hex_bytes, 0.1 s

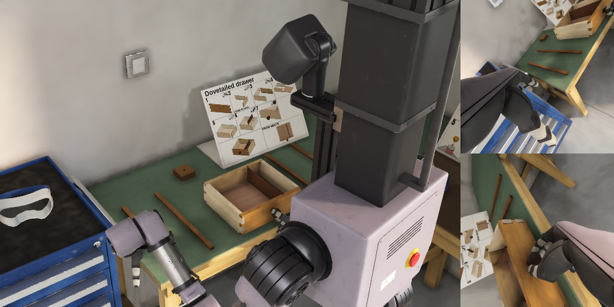R 163 1234 1510, -59 0 81, 48 80 36, 23, tips 14 27 124, 22 66 126, 5 65 125, -12 43 56, -28 40 51. L -244 1122 1153, 0 100 0, 17 0 -99, 96, tips 15 12 123, 26 -106 124, 5 -106 126, -16 -107 122, -39 -99 105. Base. Camera 1281, 0 55 83, 100 -1 0

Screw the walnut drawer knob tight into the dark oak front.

8028058068007FCA30E96800800800800800800800800800800800800800800800800800800800800800000800800800800800800800800800800800800800800800800800800
